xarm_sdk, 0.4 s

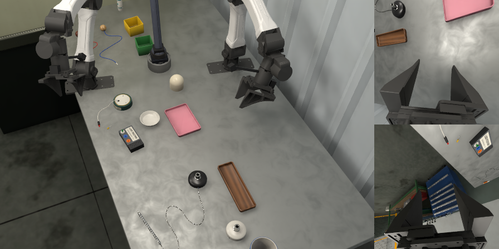R 256 -351 162, 55 -5 -83, 33 93 17, 75. L 366 241 120, 31 -41 -86, -92 10 -37, 75. Camera 1338 -166 1249, -62 14 -78, 20 98 1
right.set_servo_cartesian([256.1, -350.7, 161.6, 168.8, 31.9, 154.5])
right.set_gripper_position(850)
left.set_servo_cartesian([366.5, 240.6, 120.3, -156.5, -20.1, -104.6])
left.set_gripper_position(850)

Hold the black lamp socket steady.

right.set_servo_cartesian([260.5, -329.1, 148.5, 169.9, 35.5, 157.7])
left.set_servo_cartesian([376.4, 154.7, 116.9, -149.4, -20.6, -122.0])
